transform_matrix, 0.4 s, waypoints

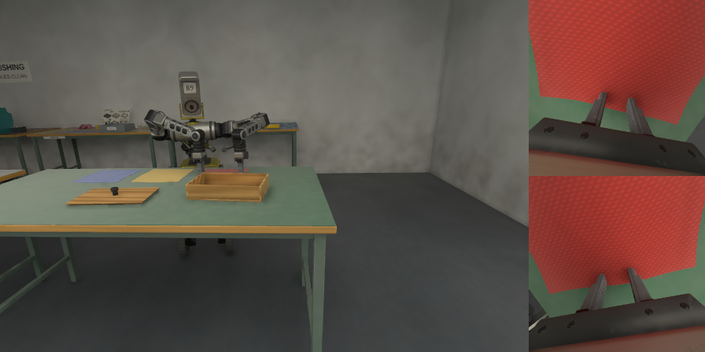R 440 78 814, 1 0 -100, 98 -18 0, 39. L 482 298 814, 0 0 -100, -98 18 0, 36. Base. Camera 2003 282 1230, -96 9 -28, 10 99 -3
right matrix: 0.182 0.983 0.006 0.440 0.983 -0.182 0.005 0.078 0.006 0.005 -1.000 0.814; gripper: 0.039
left matrix: -0.183 -0.983 0.001 0.482 -0.983 0.183 0.004 0.298 -0.004 0.000 -1.000 0.814; gripper: 0.036
base: 0.000 0.000 0.000

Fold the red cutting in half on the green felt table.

right matrix: 0.181 0.983 0.012 0.444 0.983 -0.181 0.000 0.076 0.002 0.012 -1.000 0.810; gripper: 0.020
left matrix: -0.182 -0.983 0.002 0.485 -0.983 0.182 -0.002 0.298 0.002 -0.003 -1.000 0.810; gripper: 0.017
